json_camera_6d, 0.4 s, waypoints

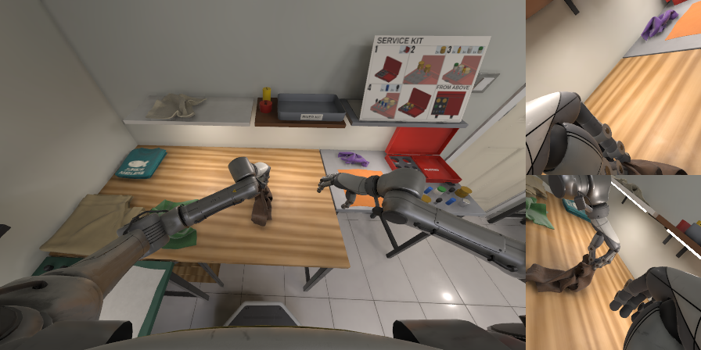R 257 85 652, -12 57 81, -70 -63 33, 83, tips 11 1 134, 25 101 135, 7 101 135, -12 101 131. L 4 36 821, 5 60 80, -52 69 -50, 0, tips 17 -42 134, 26 -54 136, 8 -54 137, -11 -51 131. Base. Head 0 48. Camera 736, 0 -67 -75
{"right": {"position": [0.257, 0.085, 0.652], "rotation": [-0.701, 0.531, -0.476, -0.702, -0.630, 0.331], "gripper": 0.083, "thumb": [0.011, 0.001, 0.134], "index": [0.025, 0.101, 0.135], "middle": [0.007, 0.101, 0.135], "ring": [-0.012, 0.101, 0.131]}, "left": {"position": [0.004, 0.036, 0.821], "rotation": [0.854, 0.389, -0.346, -0.519, 0.695, -0.498], "gripper": 0.000, "thumb": [0.017, -0.042, 0.134], "index": [0.026, -0.054, 0.136], "middle": [0.008, -0.054, 0.137], "ring": [-0.011, -0.051, 0.131]}, "base": [0.000, 0.000, 0.000], "head": [-0.002, 0.839]}

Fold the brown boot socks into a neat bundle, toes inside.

{"right": {"position": [0.257, 0.084, 0.652], "rotation": [-0.701, 0.531, -0.476, -0.702, -0.630, 0.331], "gripper": 0.084, "thumb": [0.010, 0.001, 0.134], "index": [0.025, 0.101, 0.135], "middle": [0.007, 0.101, 0.135], "ring": [-0.011, 0.102, 0.131]}, "left": {"position": [0.019, 0.029, 0.864], "rotation": [0.770, 0.476, -0.425, -0.638, 0.599, -0.484], "gripper": 0.000, "thumb": [0.023, -0.086, 0.109], "index": [0.018, -0.028, 0.122], "middle": [0.005, -0.038, 0.127], "ring": [-0.011, -0.052, 0.131]}, "base": [0.000, 0.000, 0.000], "head": [-0.001, 0.839]}
